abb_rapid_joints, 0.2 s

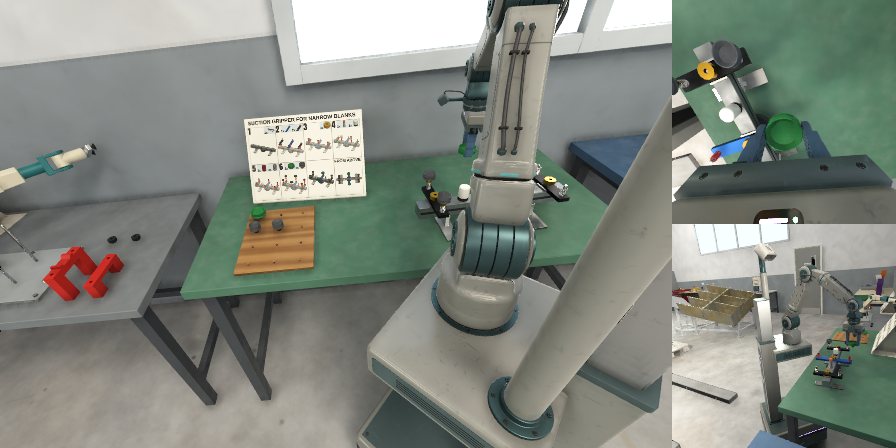R joints 65 23 2 103 -1 54 -94, 280 -433 999, 0 0 -100, 52 -85 0, 49. Torso joints 512. Base. Camera -33 451 1451, 56 -54 -63, -74 -66 -9
MoveAbsJ [64.6,22.7,1.9,103.5,-0.8,53.9,-93.6], vmax, fine, tool0;
g_MoveTo 48.8;
Set_torso [511.7];
Set_base [0.0,0.0,0.0];

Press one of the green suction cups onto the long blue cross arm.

MoveAbsJ [66.6,24.4,1.5,104.3,-1.1,51.0,-96.8], vmax, fine, tool0;
g_MoveTo 38.8;
Set_base [0.0,-0.2,0.0];
